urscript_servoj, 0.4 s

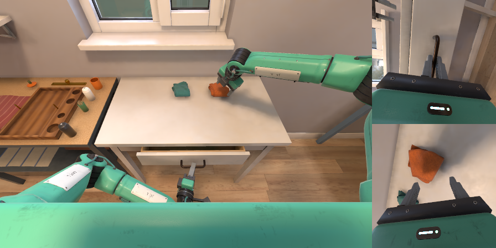R joints 93 36 -106 89 -108 61 -68, 730 -196 879, 40 3 -91, -72 -60 -34, 73. L joints 40 17 -118 106 -50 -93 19, 389 -37 692, 95 -27 -17, -17 2 -98, 10. Torso joints 593. Base. Head 0 53. Camera 130 -2 1375, 60 0 -80, 0 -100 0
servoj([1.6150, 0.6302, -1.8458, 1.5480, -1.8868, 1.0632, -1.1802]) # right
rq_move(85) # right
servoj([0.6978, 0.2931, -2.0677, 1.8468, -0.8799, -1.6243, 0.3339]) # left
rq_move(232) # left
set_torso([0.593])
set_base([0.000, 0.000, 0.0000])
set_head([-0.0016, 0.9267])

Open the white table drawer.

servoj([1.6250, 0.6105, -1.8658, 1.5074, -1.8735, 1.0340, -1.4779]) # right
rq_move(62) # right
servoj([0.6482, 0.2868, -2.0919, 1.8760, -0.9271, -1.6814, 0.2871]) # left
rq_move(255) # left
set_base([0.000, 0.000, 0.0001])
